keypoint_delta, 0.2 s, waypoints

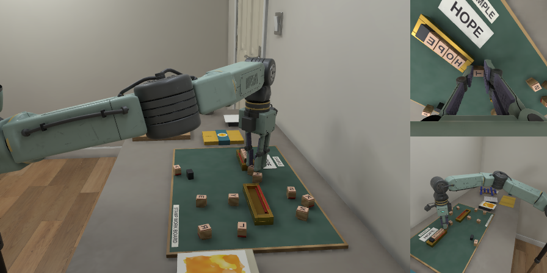R 134 379 825, 0 100 0, 73 0 -68, 22. Base. Camera 1226, 0 35 94, 100 1 0

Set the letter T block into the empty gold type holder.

R500500500498499490502499509 B500500500
